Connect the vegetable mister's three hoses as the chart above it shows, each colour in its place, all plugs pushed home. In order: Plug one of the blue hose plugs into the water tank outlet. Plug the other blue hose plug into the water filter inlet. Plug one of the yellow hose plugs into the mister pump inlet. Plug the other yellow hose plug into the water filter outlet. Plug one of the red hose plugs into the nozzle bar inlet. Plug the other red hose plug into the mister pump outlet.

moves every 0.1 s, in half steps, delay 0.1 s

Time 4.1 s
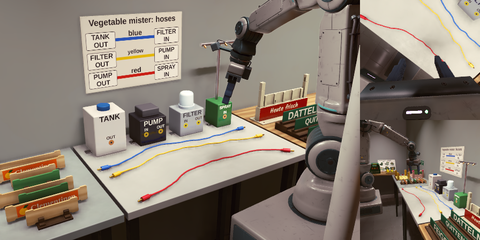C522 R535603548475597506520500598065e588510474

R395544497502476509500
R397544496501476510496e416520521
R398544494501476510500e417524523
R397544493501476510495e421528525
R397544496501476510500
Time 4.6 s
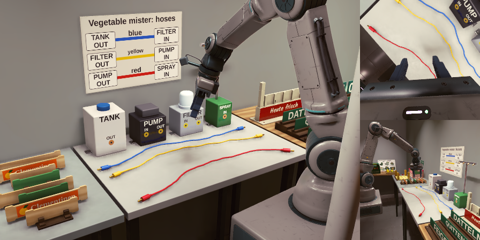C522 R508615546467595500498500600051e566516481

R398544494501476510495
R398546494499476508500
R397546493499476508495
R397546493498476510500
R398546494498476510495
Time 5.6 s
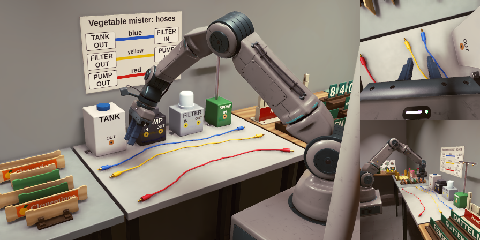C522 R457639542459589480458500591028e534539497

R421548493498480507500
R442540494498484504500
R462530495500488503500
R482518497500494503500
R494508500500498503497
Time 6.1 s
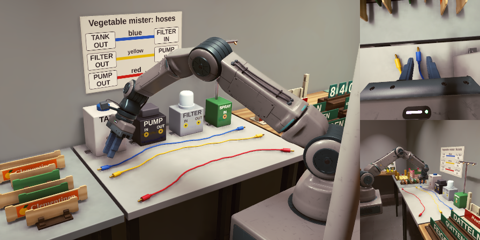C522 R441650540459587472444500583028e523557504

R501500502500500500497
R501498502500500500497
hold
hold
R502502499
R498512491500502500500
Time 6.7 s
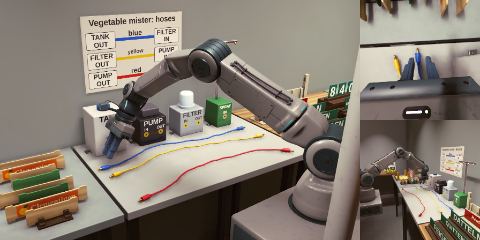C522 R441650540459587472444500583025e523558504

R494522487
R493532485500502500500
R494536490
R498532494
R499528498
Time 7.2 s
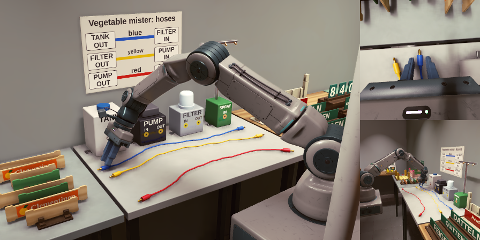C522 R440657537458587473445500584025e521561504

R500518500
R500512500
hold
hold
R500504500500500500475
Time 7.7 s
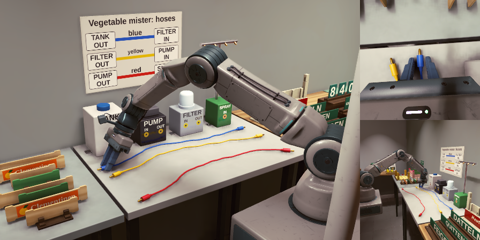C522 R440660537458587473445500584025e521562505

hold
hold
hold
hold
hold
R500482503500510500500
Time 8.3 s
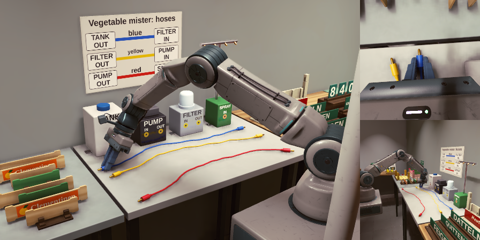C522 R440660537458587473445500584014e521562505

R498458504500518500500
R501436504500528500500
R504430505500534500500e516446457
R504434505500536500500
R507444505500536500500
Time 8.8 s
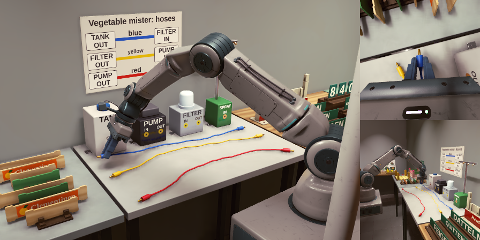C522 R440646538452587484468500595014e525550497

R509456508500538500500
R511464509500538500500
R511472507502538499500
R514478507502538499500
R514482507500538500500
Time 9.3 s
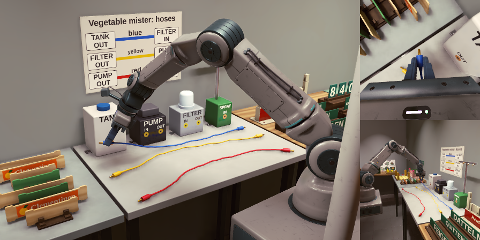C522 R443637540450587501502500600014e528542487

R515488508500536500500
R515494508500536500500
R515498508500538500500e492498457
R515500508500538500500
R513502510500538500500
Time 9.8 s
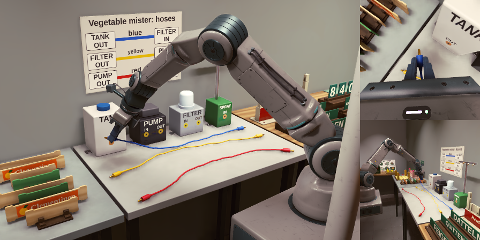C522 R447635542453587517535500594014e527540477

R513506512500538500500
R513512515500538500500
R510516518502536499500
R507518520502536499500
R502524524500538500500
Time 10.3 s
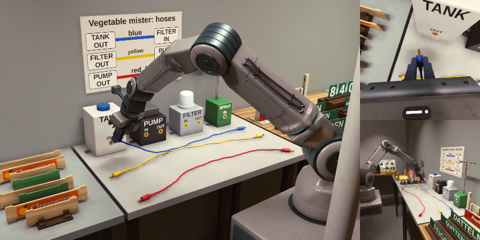C522 R450638546462587532564499577014e522545468

R498532528500538500500
R493540532500534500500
R490544535500528500500e458570494
R489538530501520502500
R491528521501514502500
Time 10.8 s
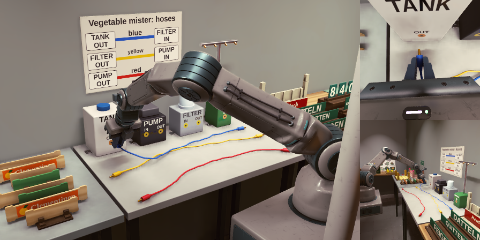C522 R448647554472587541582500558014e513558465

R496514511
R500504506500502500500
hold
hold
R498502510499500498500
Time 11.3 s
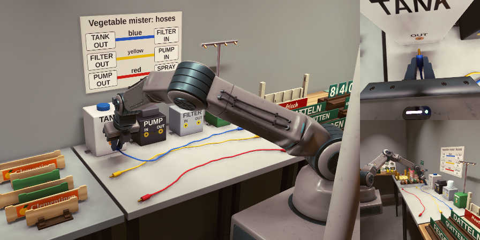C522 R447650556473586542584500554014e510564466

R494502521
R491502523
R491500518
R490498513
R492500512
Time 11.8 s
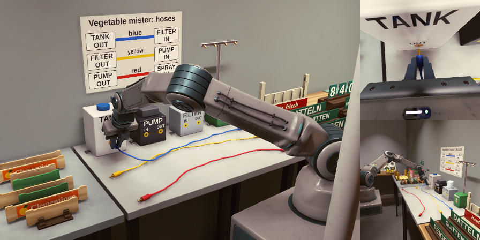C522 R445650560474587542584499554014e509567470

R492500512
R493500514
R493498514
R492498515
R492498515
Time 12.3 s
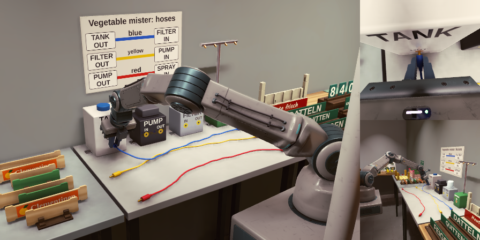C522 R443650563474587541584500554013e508569472

R492496512
R492496512
R490496513
R492496515504500505500
R490496516
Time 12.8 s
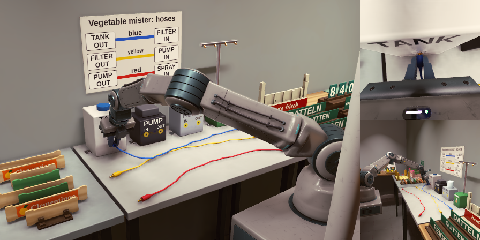C522 R443650564475588541585500553013e508570474

hold
R490496513505498503500
R495498510
R497498505
R500498500501500502500
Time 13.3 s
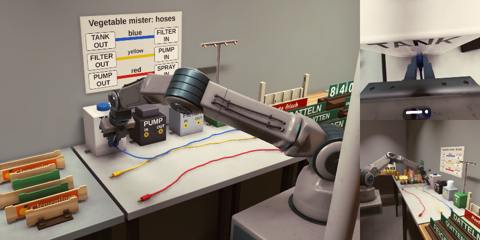C522 R443650564474587541584500554013e508570474

R502498499
R503498497
hold
hold
R498498507
R493496514503500500500
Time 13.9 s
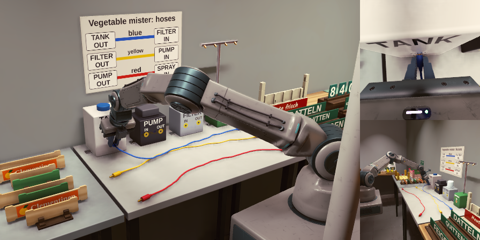C522 R443650564474587541584500554013e508569474

R490496519504500502500
R485496523505500503500
R484494524507500505500
R482494525
R482494525
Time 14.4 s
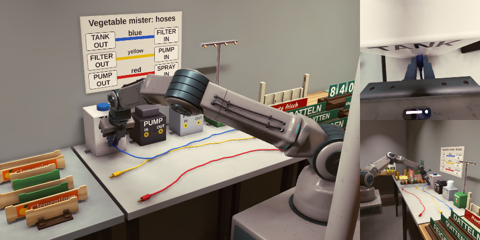C522 R442650564475588541584499553013e508571475

R485494526
R490494516
R497496505504500505500
R502498499e501494486
R505498493501500502500e501494486
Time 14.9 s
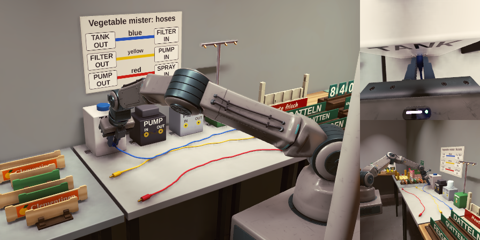C522 R442650565474587541584499554013e508570475

R506498492e499496490
Re499498493
hold
R505498493499500498500
hold
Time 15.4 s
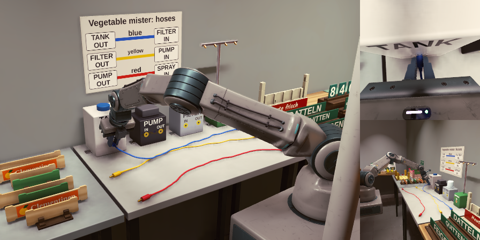C522 R442650565473587542584500554013e508570474

R502498499500500500500 B500500500
hold
hold
hold
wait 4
R500498500500500500513
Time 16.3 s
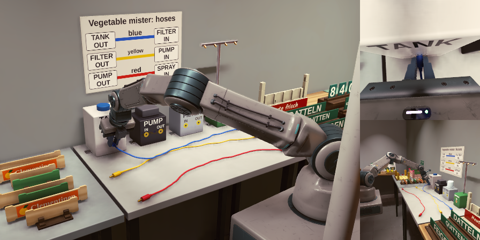C522 R442650565473587542584500554013e508570474

hold
hold
hold
hold
R512492492500506500500
R531476481498514501500
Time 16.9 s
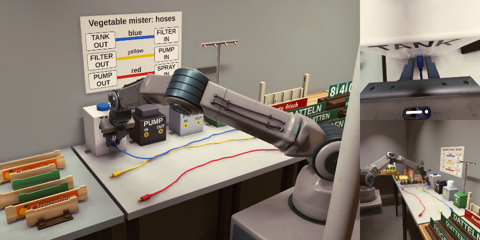C522 R442650565473587542584500554026e508570473

R555464485497522503500
R577462501498530504500
R592470522500536503500
R598476532500538503500e507484484
R600482541500538503500
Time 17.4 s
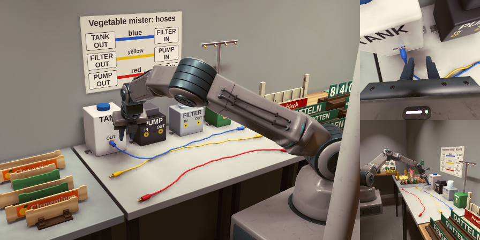C522 R460642565482587547595503531026e512561466

R601488545500538503500
R601490551500538503500
R602492553498538504500e501500523
R602494555501538504500
R600496557501536504500
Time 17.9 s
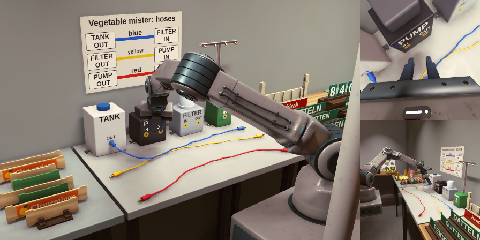C522 R486639578496587550600506497026e512560470

R597496556500536503500
R599498558500536503500e498514541
R599500558503534503500e498518547
R597500556503534503500e500518550
R599500558503536503500e502518556
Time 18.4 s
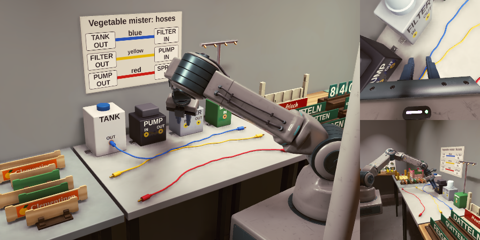C522 R509639592508586550595509469026e512562479

R599502558501536502500e504522560
R597504556501536502500e507524564
R597504556503536503500e510528568
R597506556503536503500e513532568
R597506556503536503500e517534572
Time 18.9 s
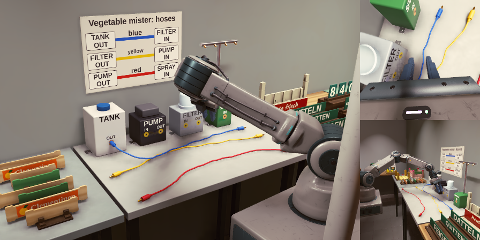C522 R535639607522586547579512440026e514567495

R596512555503536503500e521538574
R595516553504538502500
R585522548504536502500
R570526540504530502500
R550526528501524502500
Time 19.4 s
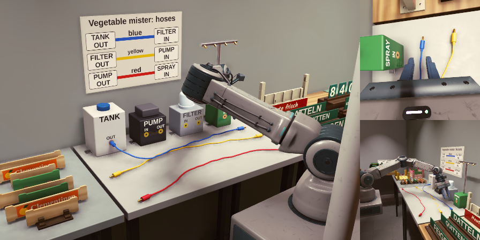C522 R559643621534585539555516418026e519577514

R531526515501518502500
R514518507
hold
R500500500
hold
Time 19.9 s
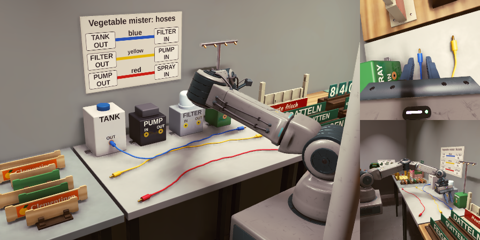C522 R567648625538585536544517412026e522583521

R500500500500502500497
R504510505
R509526511
R510540515500502500500e506532519
R503542513
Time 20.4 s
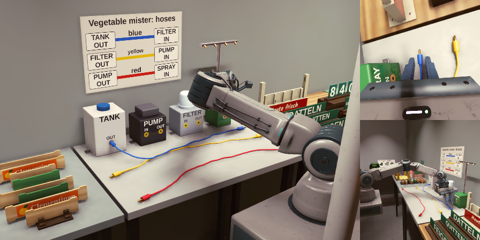C522 R568653627539585535542517411023e523586523

R499538508
R500528506500500500495
R500518500495500497500
R500510494486500493500
R504506489481500490500
